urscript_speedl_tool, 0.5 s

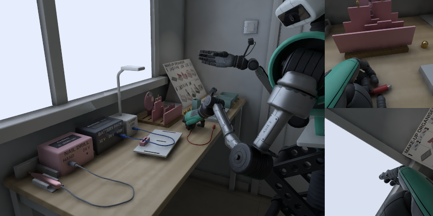R 214 72 1139, -92 -17 -36, -36 -1 93, 96, tips 15 -12 123, 21 106 124, 4 106 125, -13 107 122, -28 104 102. L 155 417 1062, 18 85 50, 95 -1 -32, 14, tips 17 -26 107, 18 -67 108, 6 -43 74, -10 -40 66, -21 -39 59. Base. Camera 417, 0 29 96, 100 1 0

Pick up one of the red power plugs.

speedl(in_tool([0.000, 0.000, 0.000, 0.00, 0.00, 0.00]), a=5) # right
rq_move(0) # right
set_thumb([0.000, 0.000, 0.000]) # right
set_index([0.000, 0.000, 0.000]) # right
set_middle([0.000, 0.000, 0.000]) # right
set_ring([0.000, 0.000, 0.000]) # right
set_little([0.000, 0.000, 0.000]) # right
speedl(in_tool([0.000, 0.000, 0.001, 0.00, 0.00, 0.00]), a=5) # left
rq_move(238) # left
set_thumb([0.000, -0.009, 0.000]) # left
set_index([0.001, 0.011, 0.001]) # left
set_middle([0.000, 0.000, 0.000]) # left
set_ring([0.000, 0.000, 0.000]) # left
set_little([0.000, 0.000, 0.000]) # left
set_base([0.000, 0.000, 0.000])
